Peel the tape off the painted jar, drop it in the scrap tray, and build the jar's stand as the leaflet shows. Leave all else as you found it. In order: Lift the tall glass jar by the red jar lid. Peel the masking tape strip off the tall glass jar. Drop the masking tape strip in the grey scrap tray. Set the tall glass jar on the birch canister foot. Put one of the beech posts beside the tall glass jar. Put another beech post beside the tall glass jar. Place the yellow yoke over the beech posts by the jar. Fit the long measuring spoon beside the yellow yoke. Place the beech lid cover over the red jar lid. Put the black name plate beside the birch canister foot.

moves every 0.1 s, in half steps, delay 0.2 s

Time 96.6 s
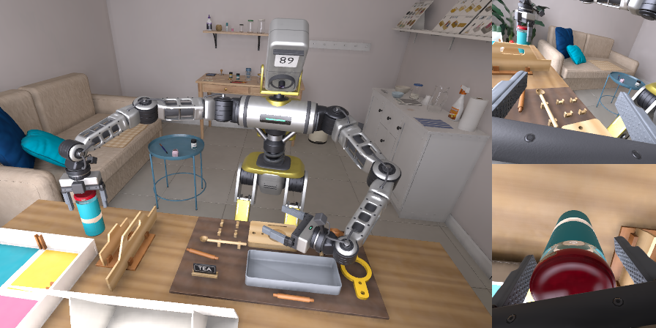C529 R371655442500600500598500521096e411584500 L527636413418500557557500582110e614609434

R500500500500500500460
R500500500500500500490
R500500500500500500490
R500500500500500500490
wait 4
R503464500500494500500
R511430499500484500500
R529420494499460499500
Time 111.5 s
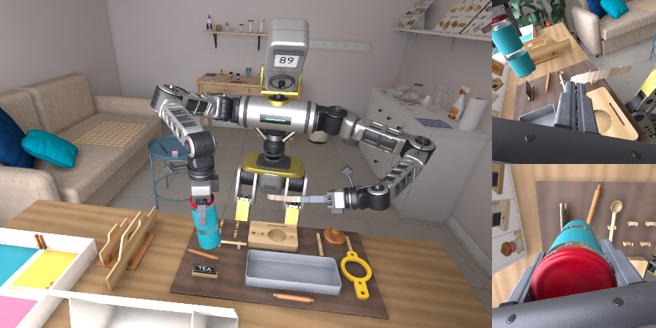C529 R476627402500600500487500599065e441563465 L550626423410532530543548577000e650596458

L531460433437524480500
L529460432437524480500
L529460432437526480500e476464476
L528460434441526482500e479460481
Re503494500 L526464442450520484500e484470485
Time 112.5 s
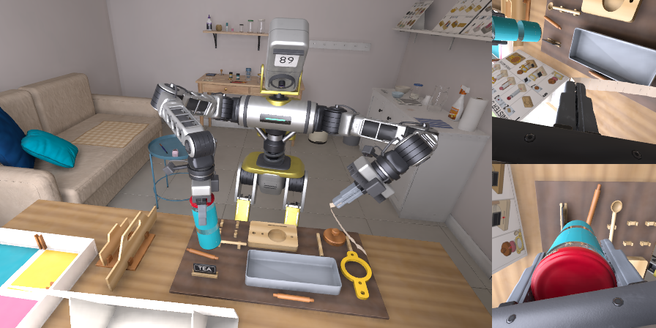C529 R476627402500600500487500599065e441563465 L564608394436577506576564492000e641581447

hold
hold
hold
hold
hold
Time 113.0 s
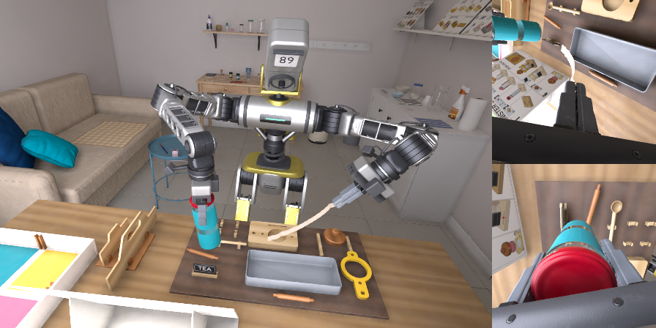C529 R476627402500600500487500599065e441563465 L564608394436577506576564493000e641581446

hold
hold
hold
hold
hold
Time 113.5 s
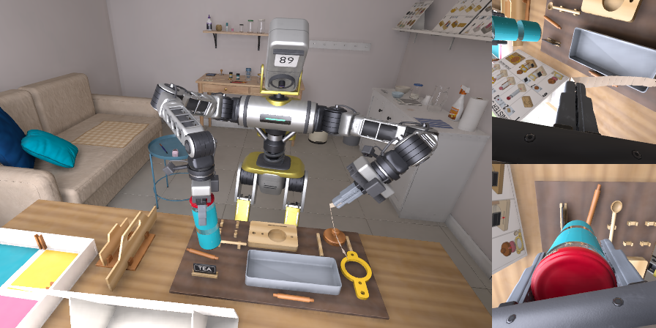C529 R476627402500600500487500599065e441563465 L564608394436577507576564493000e641581446

hold
hold
hold
hold
hold
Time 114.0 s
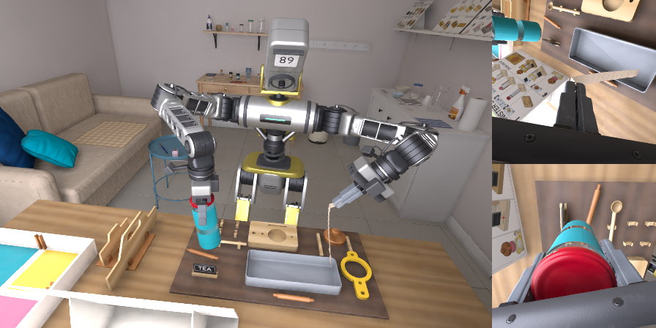C529 R476627402500600500487500599065e441563465 L564608394436577507576564493000e641581446

hold
hold
hold
hold
hold
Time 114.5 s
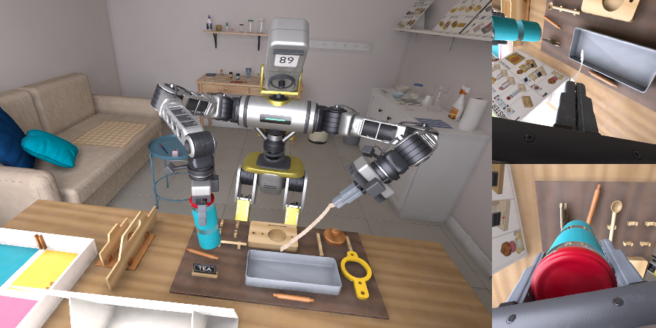C529 R476627402500600500487500599065e441563465 L564608394436577507576564493000e641581446

hold
hold
hold
hold
hold
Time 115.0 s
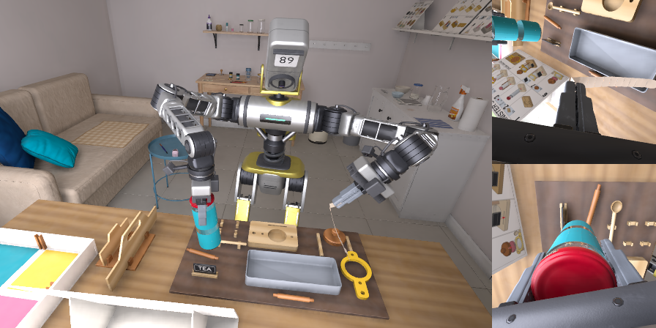C529 R476627402500600500487500599065e441563465 L564608394436577507576564493000e641581446

hold
hold
hold
hold
hold
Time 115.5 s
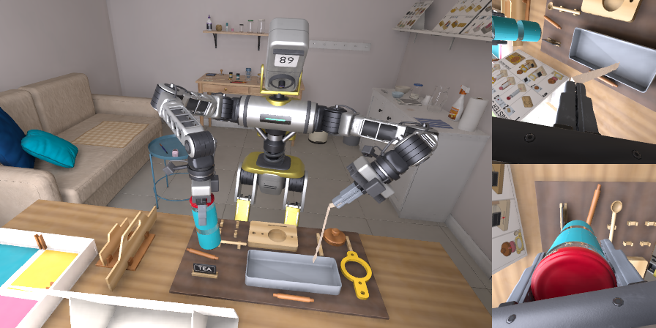C529 R476627402500600500487500599065e441563465 L564608394436577507576564493000e641581446

hold
hold
hold
hold
hold
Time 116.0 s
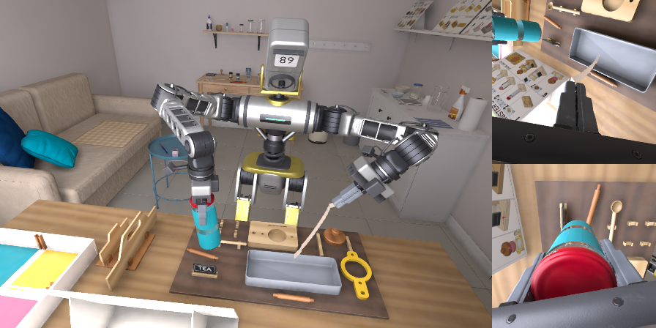C529 R476627402500600500487500599065e441563465 L564608394436577507576564493000e641581446

hold
hold
hold
hold
hold
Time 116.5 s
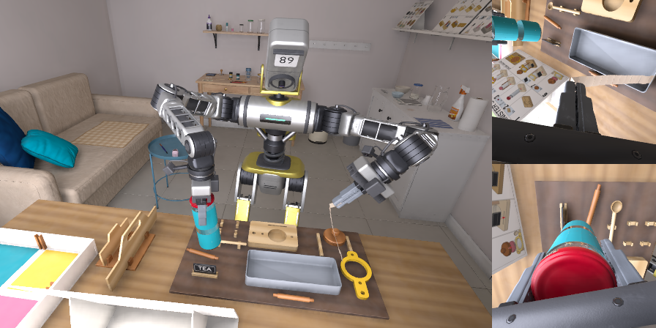C529 R476627402500600500487500599065e441563465 L564608394436577507576564493000e641581446

hold
hold
hold
hold
hold
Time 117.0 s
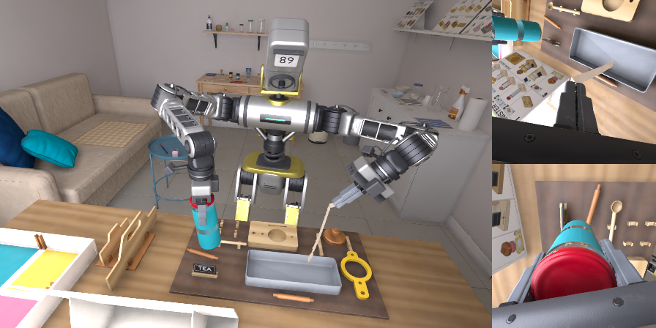C529 R476627402500600500487500599065e441563465 L564608394436577507576564493000e641581446

hold
hold
hold
hold
hold
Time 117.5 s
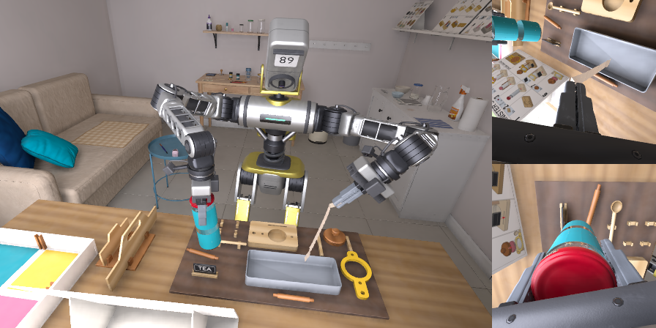C529 R476627402500600500487500599065e441563465 L564608394436577507576564493000e641581446

hold
hold
hold
hold
hold
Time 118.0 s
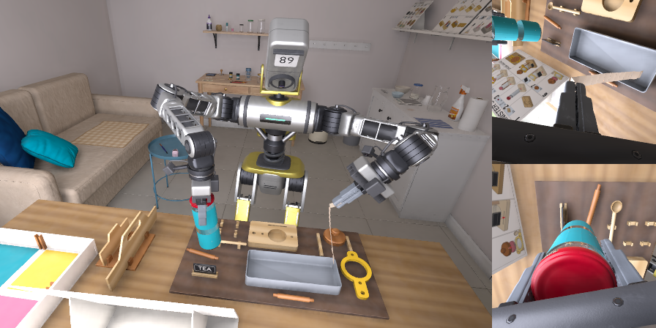C529 R476627402500600500487500599065e441563465 L564608394436577507576564493000e641581446

hold
hold
hold
hold
hold
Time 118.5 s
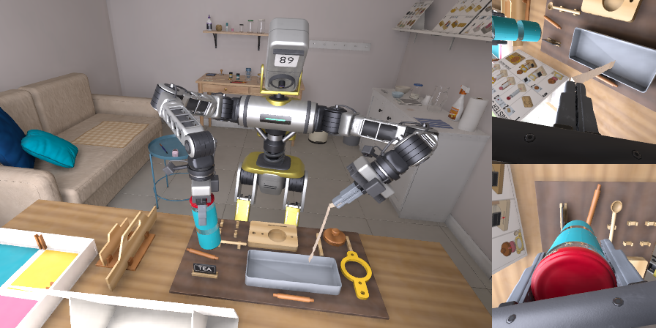C529 R476627402500600500487500599065e441563465 L564608394436577507576564493000e641581446

hold
hold
hold
hold
hold
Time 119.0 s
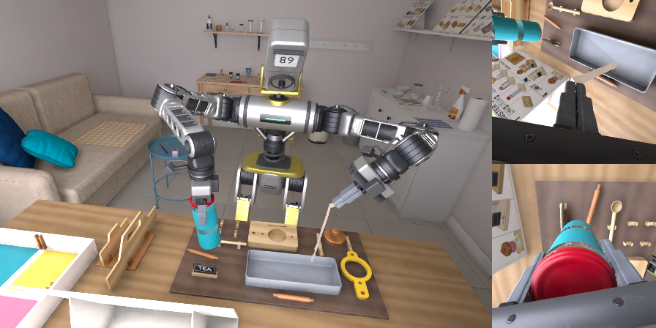C529 R476627402500600500487500599065e441563465 L564608394436577507576564493000e641581446

L499532501
L497566500
L494584500
L492584500
L479580502
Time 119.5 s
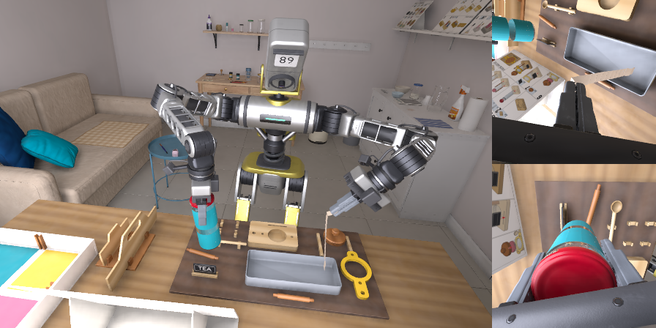C529 R476627402500600500487500599065e441563465 L563617394436577507576564493000e641584447

L466572504
L454566506e482518487
L446562505e475514480
L444560505
L444560505
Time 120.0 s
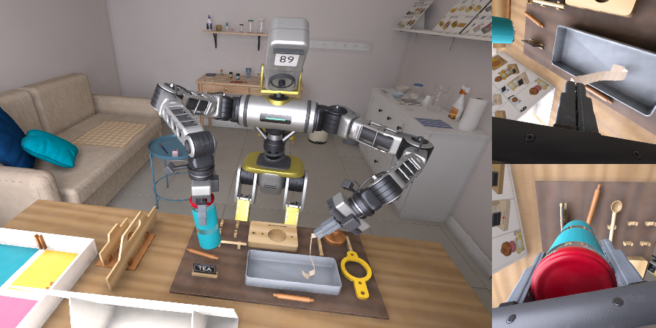C529 R476627402500600500487500599065e441562465 L555637395436577507576564493000e639591445

L444558505499500501500
L444558505
L444560505
L444560505
L444558505
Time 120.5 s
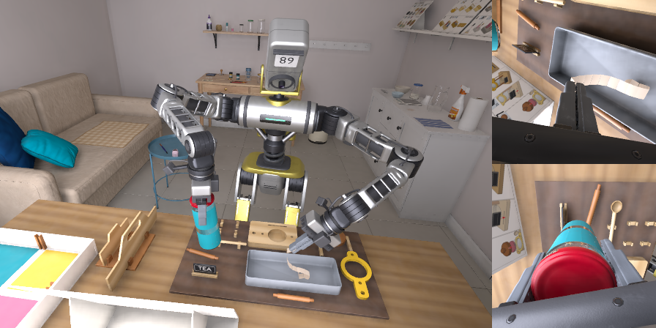C529 R476627402500600500487500599065e442563465 L539653396436576507576565492000e630598439

L446556505
L455550505
L465538506
L480520504
L494506500
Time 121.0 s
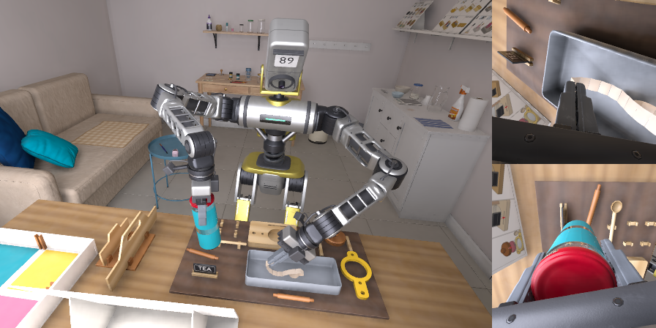C529 R476627402500600500487500599065e441563465 L525668397436576507576565492000e618606435

hold
L500498500
hold
hold
hold
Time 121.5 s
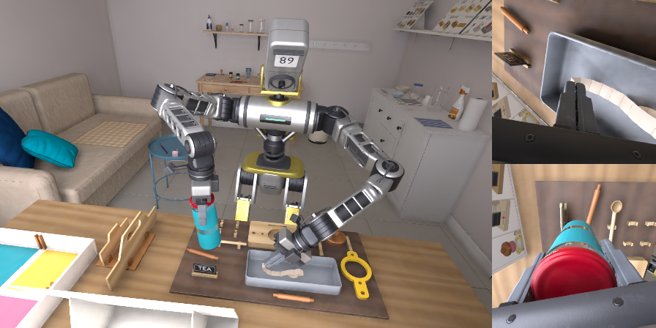C529 R476627402500600500487500599065e441563465 L524669398436576506576565492000e616607434

R526504516499496501500 L500500500500500500526
R555508531500490503500 L500494500
R577510540499488504500 L501468501e508474497
R584510541499486504500 L500438500
R586510546499486504500 L500418500
